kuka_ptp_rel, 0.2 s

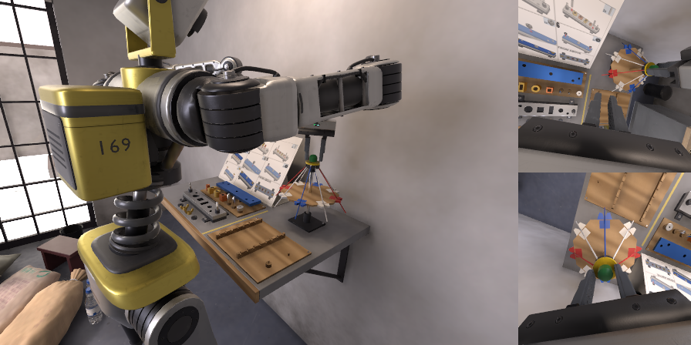R joints 100 21 -100 77 -79 87 -152, 514 -89 240, 0 0 -100, -44 90 0, 35. L joints 105 48 -90 111 -79 74 56, 445 114 318, 21 -34 -92, -17 -94 31, 14. Torso joints 466. Base. Camera -196 -496 454, 70 64 -32, 68 -73 3

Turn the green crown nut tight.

R: PTP_REL {A1 -0.14, A2 0.07, A3 0.23, A4 0.04, A5 -0.14, A6 -0.05, A7 -2.53}
